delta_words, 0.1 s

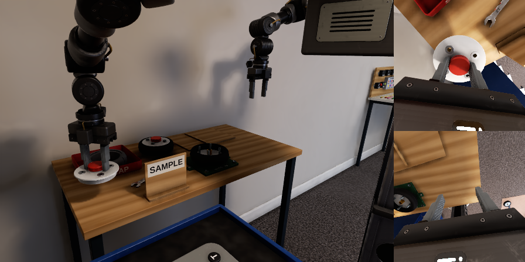R 279 188 1141, 0 100 0, 80 0 60, 70. L -272 303 630, 0 100 0, 98 0 -19, 44. Base. Camera 1255, 0 30 95, 100 -1 0

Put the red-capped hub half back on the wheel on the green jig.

R right 0 tipaway 0 L right 7 up 41 away 5 cw 1 close 9 B500500500
